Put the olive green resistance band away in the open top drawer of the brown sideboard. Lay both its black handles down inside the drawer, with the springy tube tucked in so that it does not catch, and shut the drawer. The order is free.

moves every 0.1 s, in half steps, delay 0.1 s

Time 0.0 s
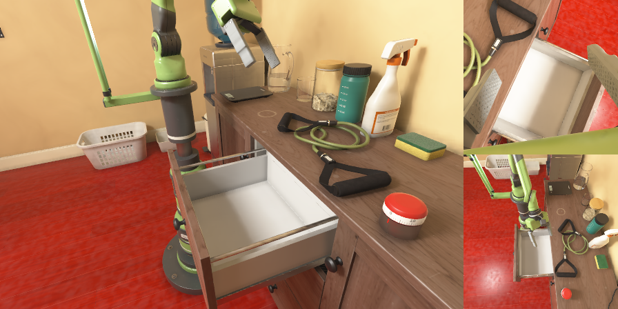C530 R519526388541578453446480418104

hold
R504504507503504497500
R509512517509510490494
R515522532513516483500
R520528539517522478497
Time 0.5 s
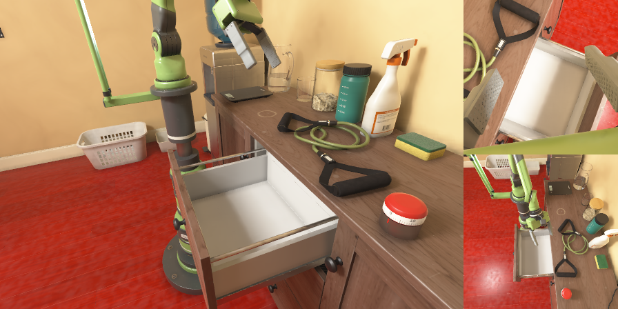C530 R520528391543578455440488421098

R520530544520526477500
R522530544521528479496
R521534548522528482500
R522536551524530484496
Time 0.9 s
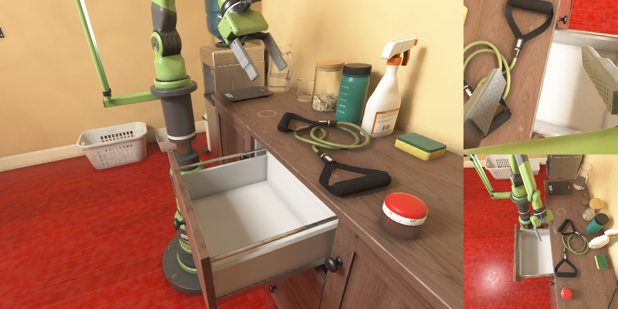C530 R524534400546578457426507434091

R522538553521532485500
R522538551516532488496
R524538553516530490500
R522540553514530494496
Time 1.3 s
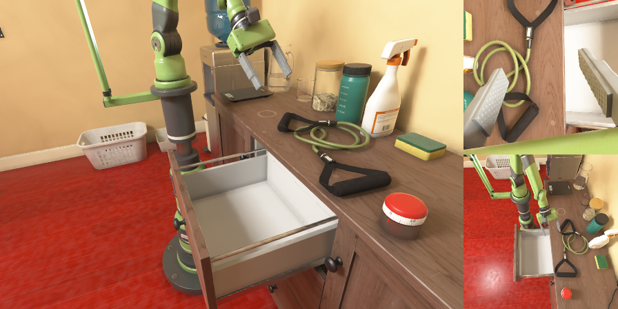C530 R529542410544579457415522453083

R521540554516532496500
R519542554516534501496
R519540554516534503500
R517540553513534504496
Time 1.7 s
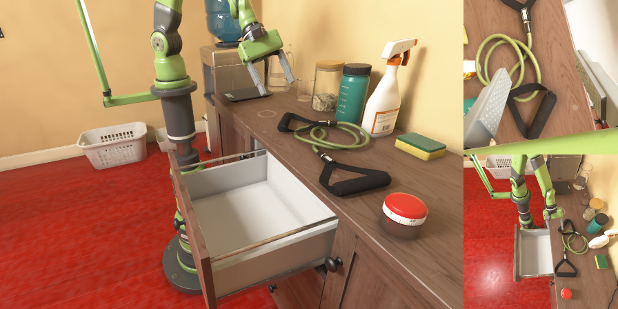C530 R533550421534583457406526476075

R517542555513534504500
R517542553513536504497
R517540553513536504500
R516538551513538506497
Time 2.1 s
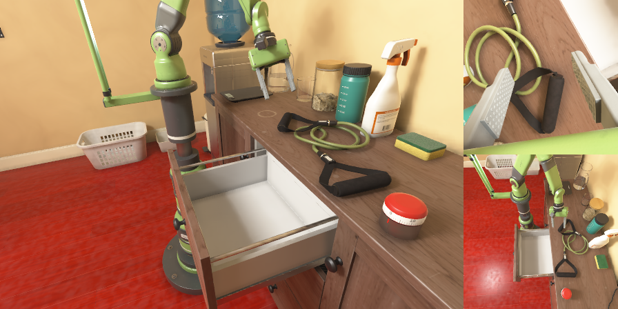C530 R536558431521588457403524501068

R515538548515538507500
R513536548515536505500
R510532543515532505500
R509526538513528504500
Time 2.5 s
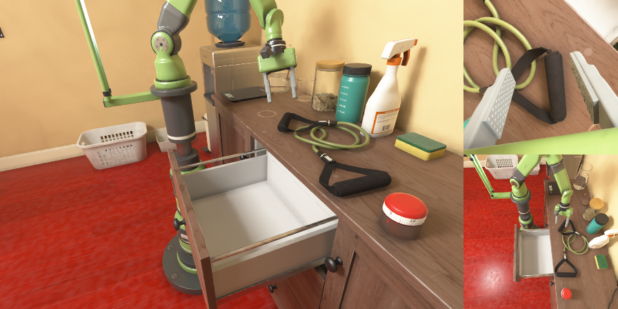C530 R539565441508592462405519527065

R507516525510520503500
R503508511504508501497
R499502502
hold
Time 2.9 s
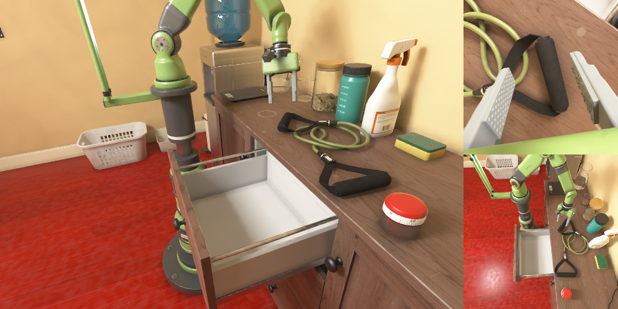C530 R539567444503594465408516535062

hold
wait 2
R502516499
R505536497499498502495
R507560496499496504500
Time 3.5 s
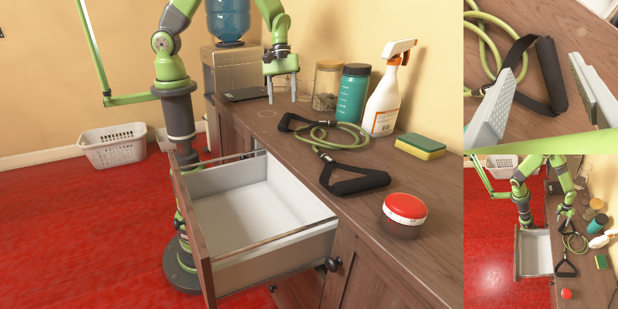C530 R540570444503594465408516535062

R507574496499494504489
R507574498499496504500
R504564499499498502493
R502550499
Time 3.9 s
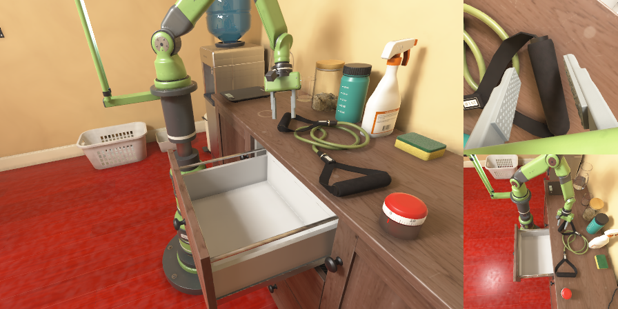C530 R541584443501594465406513532044

R501540498
R502522501
hold
hold
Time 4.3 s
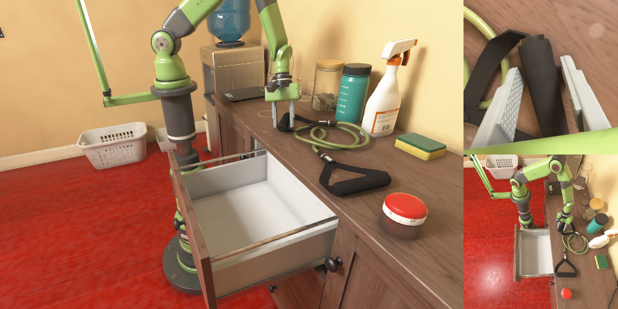C530 R541589443502594465406514532044

R500500500500500500474
R498500499
hold
hold
hold
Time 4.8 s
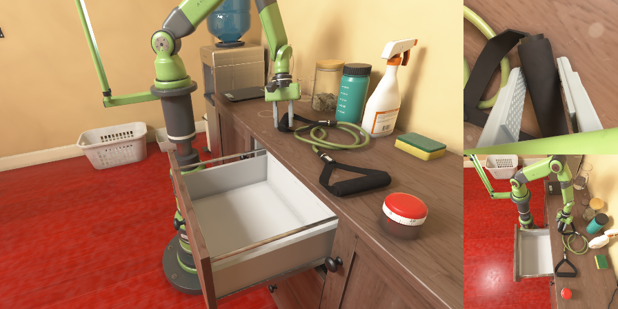C530 R541589443502594465406514532032

hold
R500498500
R498488499
R492474498
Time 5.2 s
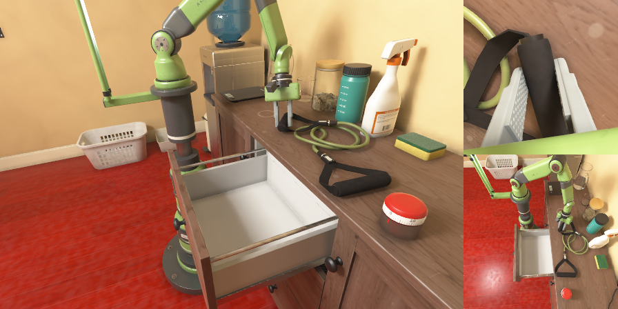C530 R541589443501594465406514532031

R487460494
R485452493
R487456494
R490466497
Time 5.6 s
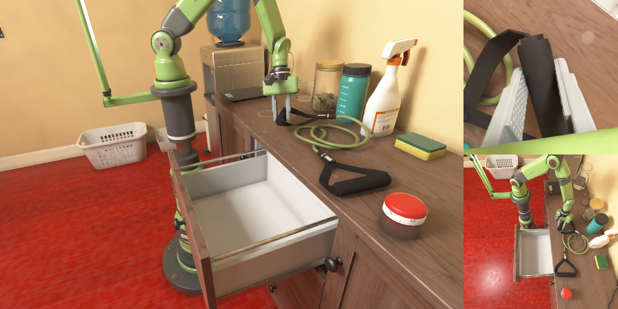C530 R539581442502594465406514532031

R494484498
R498494499
hold
R500500500
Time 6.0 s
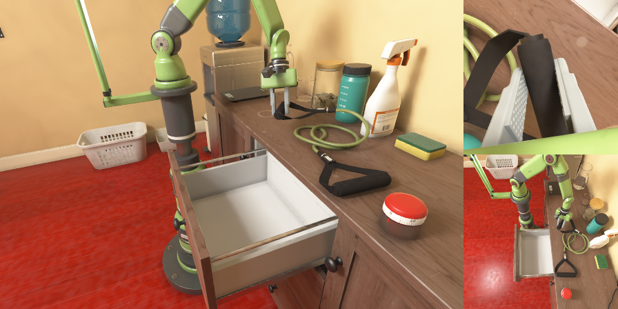C530 R538578442501594465406513532031

hold
R492500493502496501500
R476500482505488504500
R453498467508480507500
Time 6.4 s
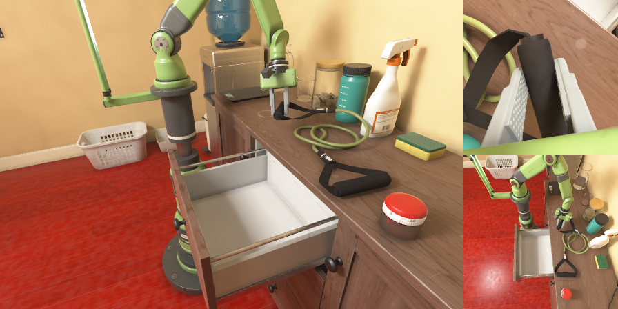C530 R535578440502594467404511527031

R431498452514472510500
R415500441516468509500
R409500435515468507500
R409498435511468503500
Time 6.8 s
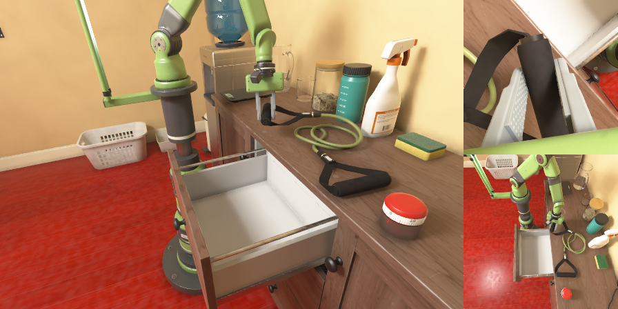C530 R521578430502597476401505510031

R411498436511470499500
R413498434508476494500
R418498433506482487500
R423496437502484488500
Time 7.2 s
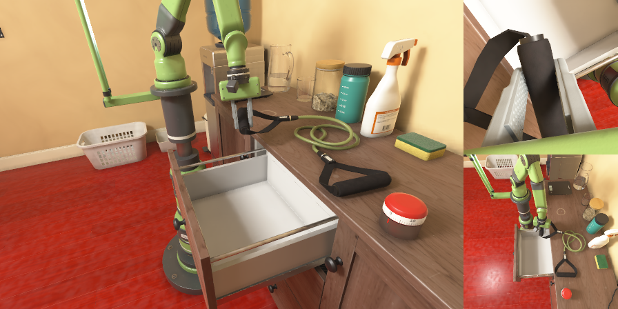C530 R503578417510598483401509493031

R431496444496482493500
R440498451492480498500
R438504448490480497500
R433512444489482495500
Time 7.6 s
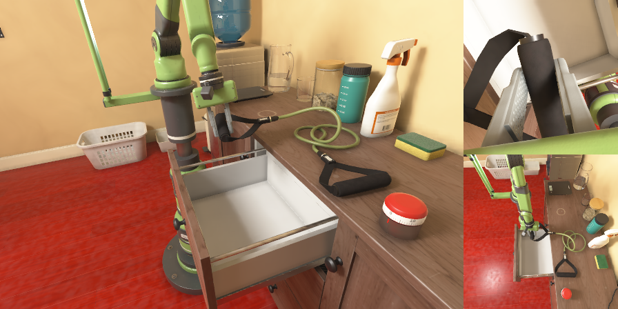C530 R491578406517597483403513480031

R433528444488484490500
R444542450486486490500
R465566464490490493500
R481590480492496498500
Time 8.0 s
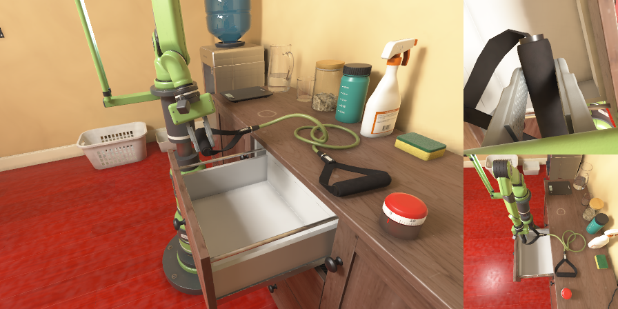C530 R480586397525594477406518471031

R498608493496496501500
R506614500494496505500
R517616507494496507500
R526618512
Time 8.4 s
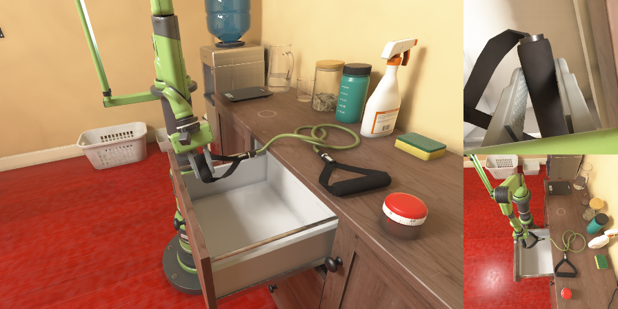C530 R480609396524594474406515469031

R524614509
R519618508
R511612505
R507604504
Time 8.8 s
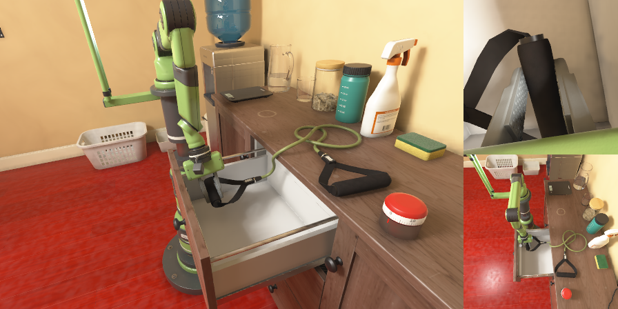C530 R484632398523594474406514468031

R504582501
R502560501
R500534500
hold
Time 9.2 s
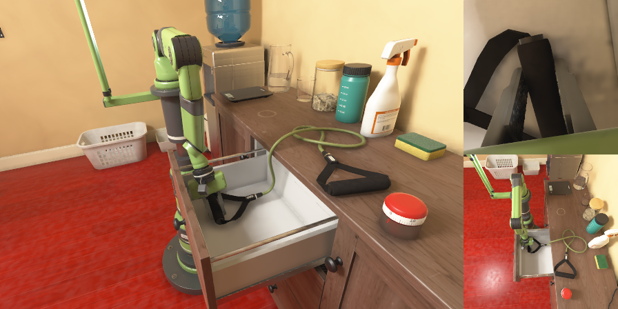C530 R485645398523594474406514468031

R498502499498500501500
hold
hold
hold
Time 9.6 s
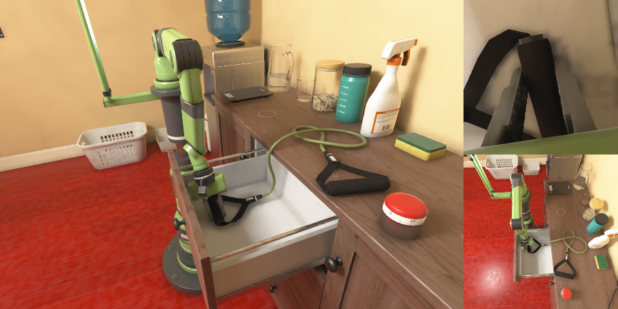C530 R484645398523593473406514468031

hold
hold
R500500500500498500514
hold
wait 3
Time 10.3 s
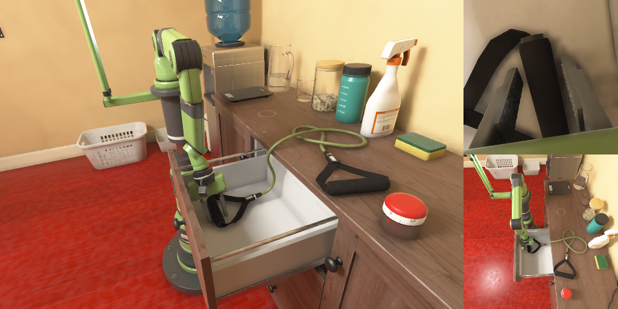C530 R484645398523593473407514467045

hold
R499492502
R496476505
R496452507502502501500
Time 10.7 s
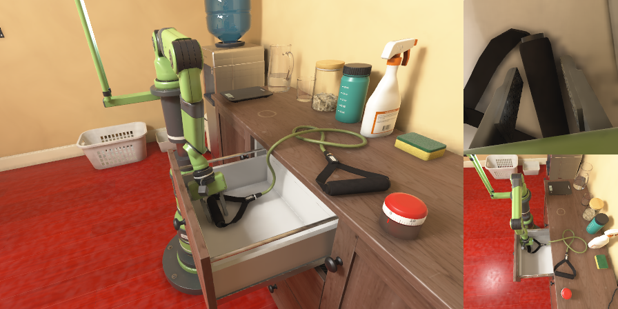C530 R484644398523593473407514467045

R495424509504504499500
R500402506509506498500
R508392500511510499500
R517392493513512500500
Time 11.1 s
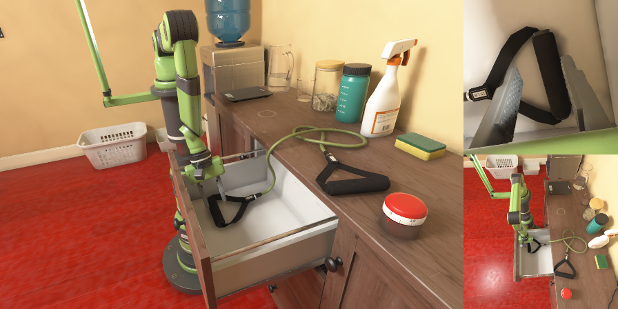C530 R484626399523595477405516472045

R522388488513514500500
R523390486510514501500
R527390485505514504500
R532394485502510507500
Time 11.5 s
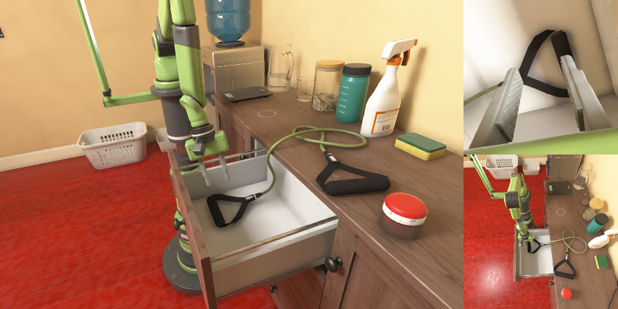C530 R490601396519596480403516483045

R542398485500504513500
R555404485498502514503
R572412484495504509500
R582426485491506503505
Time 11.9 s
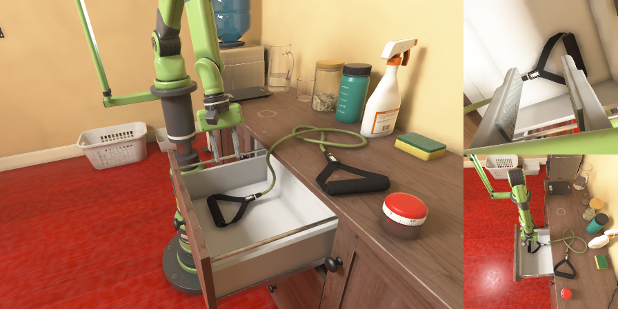C530 R499585394512597479402509485048

R594440486489504503500
R602454489488502505503
R607468490488500505500
R611476492488500505503
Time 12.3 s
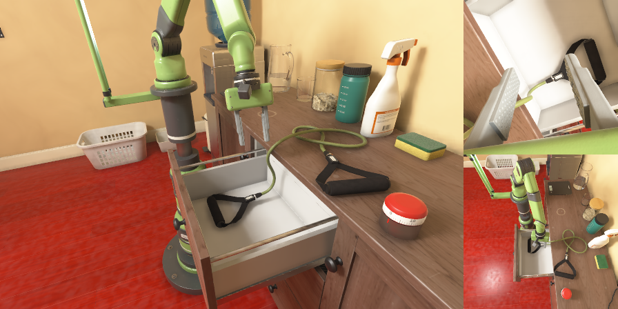C530 R519574391508595471401504486053

R614482490487500502500
R616484491485502500500
R616486491484502499503
R613486492484504497505
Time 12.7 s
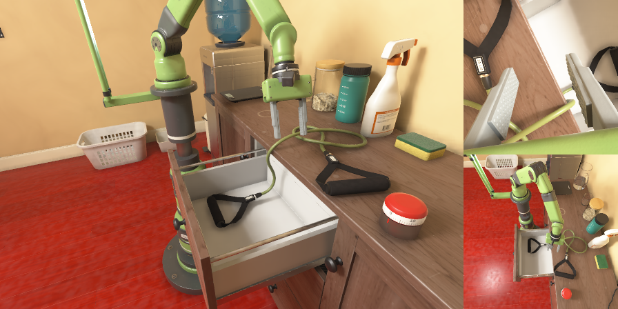C530 R541571390507592462401502486059

R609484491483506495500
R598486492485508493500
R575488493487506494500
R549492496491504495500
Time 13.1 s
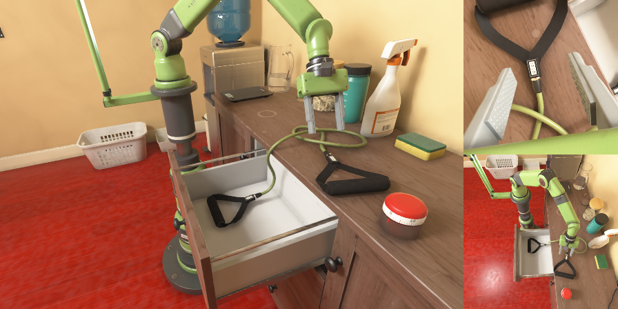C530 R561568388507588453400503491061

R522496496495502496500
hold
hold
hold
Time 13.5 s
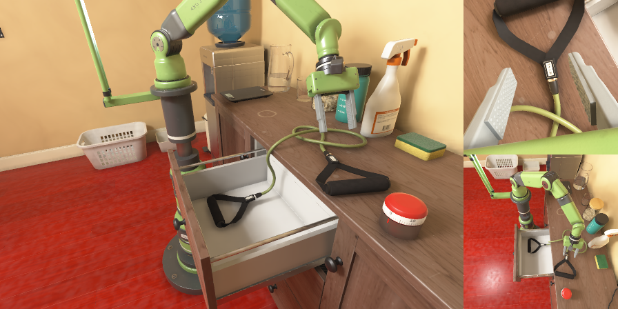C530 R563568388508587451400505492061

R499518502500500500497
R499538504500500500488
R498562506
R499572504501498502486
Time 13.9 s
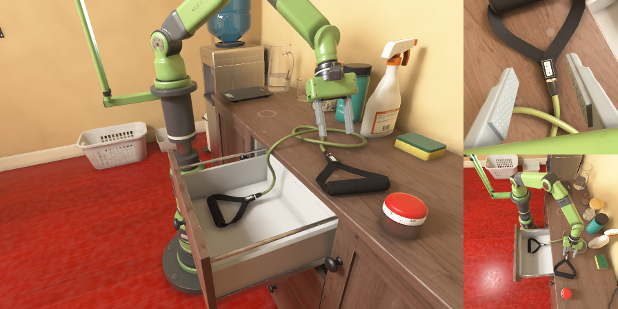C530 R563574388508586450400505492049

R499574504
R499566504500500500494
R499554502501500498500
R502540501
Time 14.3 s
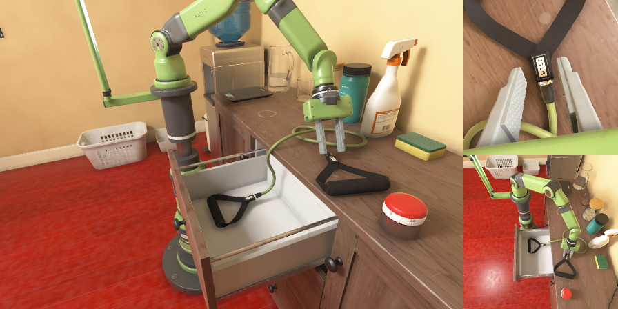C530 R563589389508587451400504491036

R501522498
hold
hold
R500500500500500500471
hold
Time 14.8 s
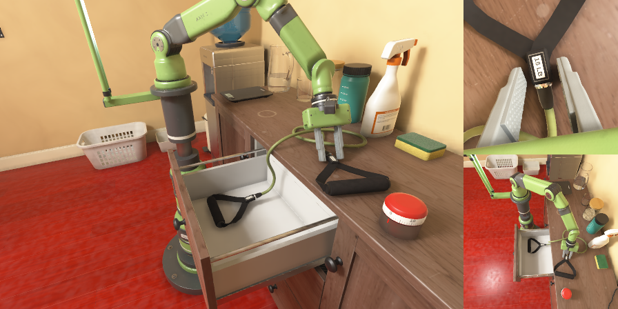C530 R563590389508587451400504491036

hold
hold
hold
hold
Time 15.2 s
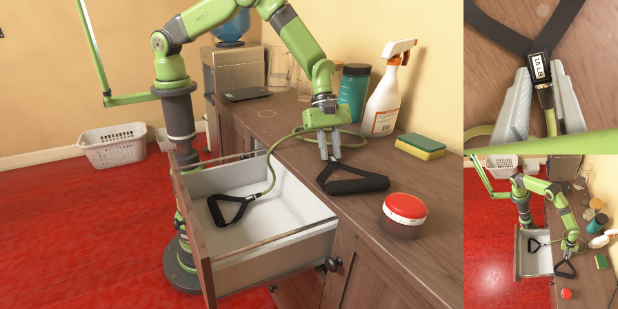C530 R563591389508587451400504491022

R500498500
R496488499
R492474498
R487458496
